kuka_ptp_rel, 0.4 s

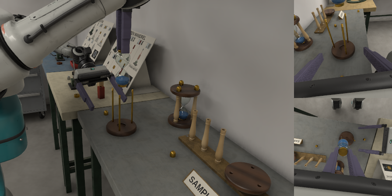R joints 122 15 -91 78 119 -104 74, 439 -45 296, -1 0 -100, 14 99 -1, 28. L joints 86 59 -106 109 -37 33 -76, 438 64 74, 7 -86 -50, -100 -8 0, 128. Torso joints 373. Base. Camera 65 -721 453, 53 76 -38, 83 -56 4

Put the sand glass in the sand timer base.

R: PTP_REL {A1 -1.50, A2 -2.95, A3 -0.47, A4 -2.14, A5 -1.16, A6 1.35, A7 0.20}
R: GRIP(25.1)
L: PTP_REL {A1 -0.10, A2 0.05, A3 0.04, A4 -0.02, A5 0.05, A6 0.02, A7 -0.13}
